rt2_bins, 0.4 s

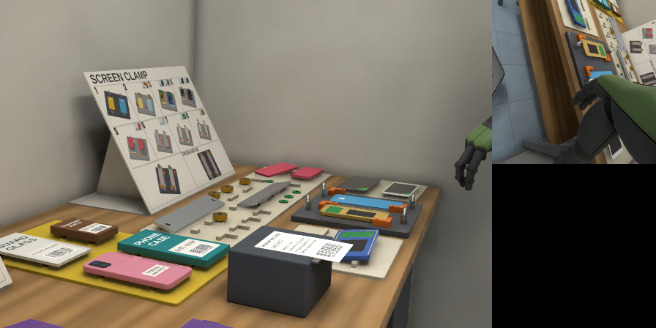R 118 -412 79, -7 -29 -95, 89 42 -19, 84, tips 15 -3 124, 24 96 125, 6 96 125, -10 40 66. Base. Camera 427 898 345, 14 -97 -20, -99 -15 4

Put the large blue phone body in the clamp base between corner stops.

0 152 165 132 94 129 153 32 128 128 128 128 128 128 128 128 128 128 128 128 128 128 128
